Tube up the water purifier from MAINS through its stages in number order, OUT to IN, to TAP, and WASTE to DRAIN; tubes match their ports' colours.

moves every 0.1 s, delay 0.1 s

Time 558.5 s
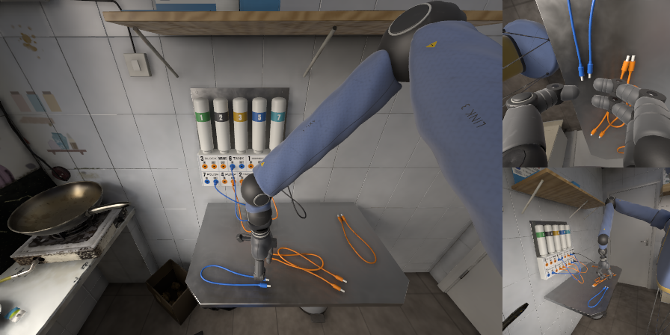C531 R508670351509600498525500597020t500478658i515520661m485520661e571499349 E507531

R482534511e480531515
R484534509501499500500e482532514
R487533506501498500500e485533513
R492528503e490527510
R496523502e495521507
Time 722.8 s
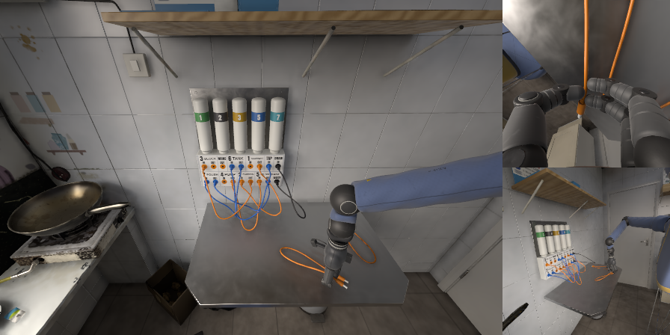C531 R573681349507600495560500580001t500486659i515511660m485508660e653540322 E507531

R473451506500516499500e485471507
R460451508500525498500e475471516
R453456508500533498500e467476521
R452463507500537497500e467482522
R453466507500539497500e468481520
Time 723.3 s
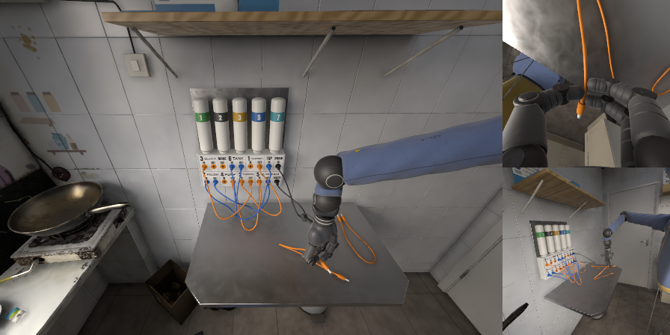C531 R555657353507600493588498548001t500486659i515511660m485508660e644526327 E507531

R454468506500539498500e461471517
R453468506500539498500e461471515
R452468507499539498500e467482514
R452470507499539498500
R451473507499540498500e470491513
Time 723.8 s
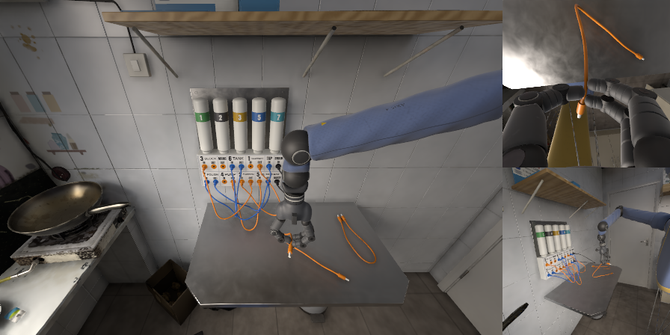C531 R528639357504599488595492471001t500486659i515511660m485508660e620512338 E507531

R450476507498539498500e466482510
R448478507498539499500e467487510
R447479507499539499500
R448481507499539499500
R448481508498539500500
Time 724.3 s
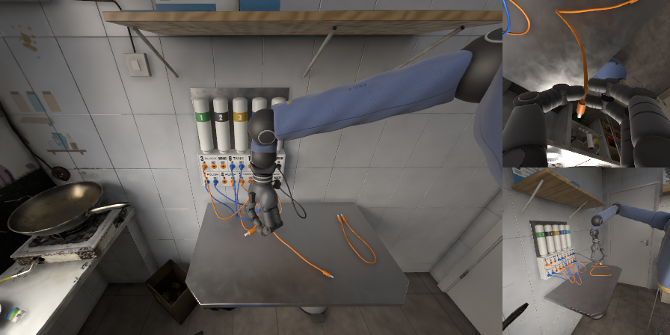C531 R503628361498599484557488419001t500486659i515511660m485508660e606507343 E507531

R448481510498538500500
R449481513498539501500e478509511
R454480521499539501500
R462480531499539501500
R470483541499539502500
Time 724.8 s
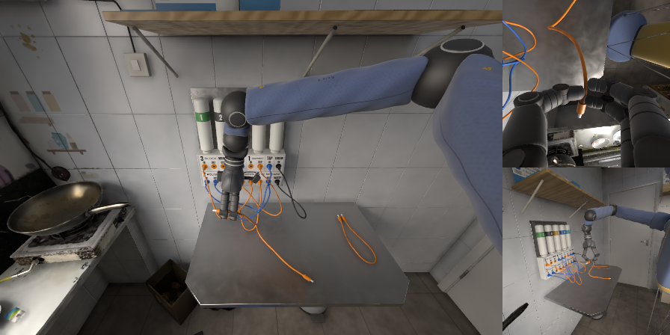C531 R477618369487598486490485402001t500486659i515510660m485508660e592511349 E507531

R479486549499539502500
R486489553500539502500
R491492554501540502500e497513505
R494498554501539503500e496515506
R495504555500539503500e494520508
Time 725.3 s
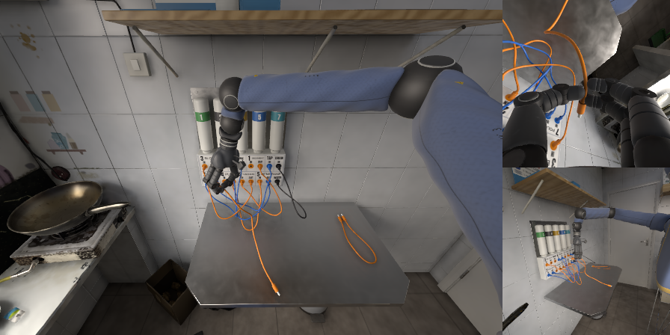C531 R468612400477597498423480439001t500486659i515510660m485508660e586518354 E507531

R496519550500537502500e492527510
R497539541501532502500e493535511
R496552533501525501500t500504498i500497499m500497499e492540511
R495554528501516501500e487539511
R493545525502508500500
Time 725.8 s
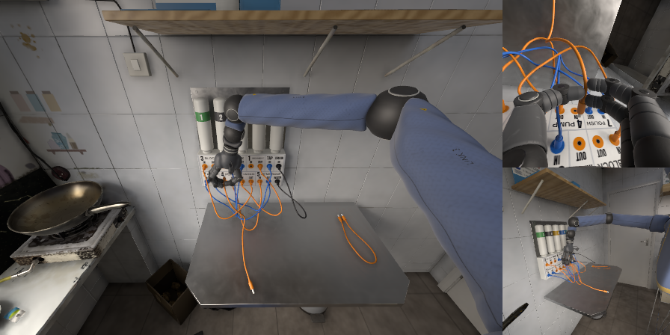C531 R466630420476597508404477484001t500486659i515510660m485508660e582531358 E507531

R493530523i500497498m500497498
R494518519
R496510513
R498506507
hold
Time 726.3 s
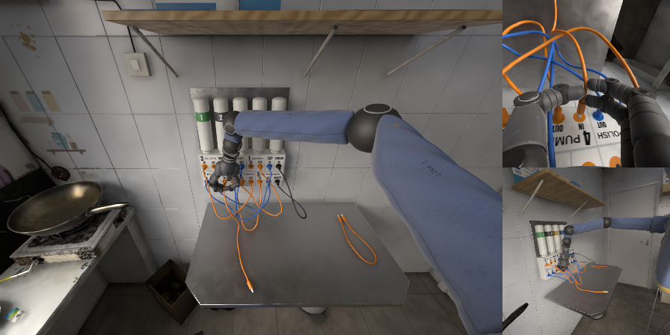C531 R464643430476597511403478488001t500486659i515510660m485508660e574542361 E507531

hold
hold
R498499500
hold
hold
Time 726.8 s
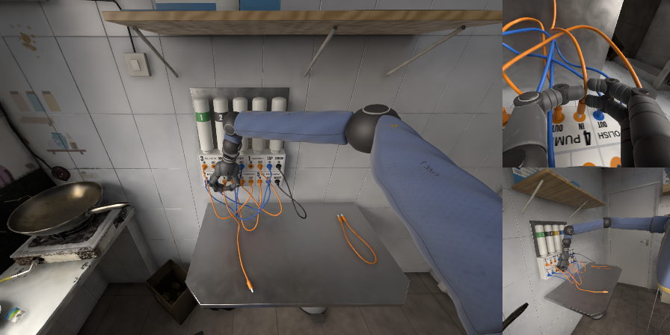C531 R464643431476597511403478487001t500486659i515510660m485508660e574542361 E507531

hold
R499500500
R498502502
R497504505
R496506507
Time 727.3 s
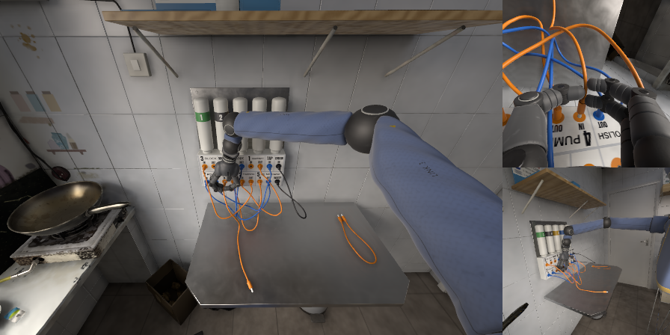C531 R464644432476597511403478487001t500486659i515510660m485508660e573542361 E507531

R497506506
R498504504500500501500
hold
R499502501
hold
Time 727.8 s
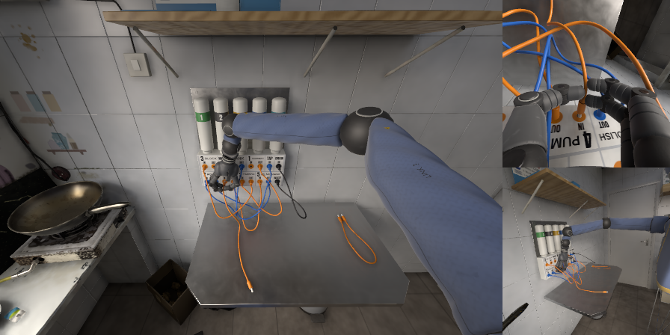C531 R463645434477597512403478488000t500486659i515510660m485508660e571544362 E507531

hold
hold
R499503499
R499504500
R499504501
R499504502
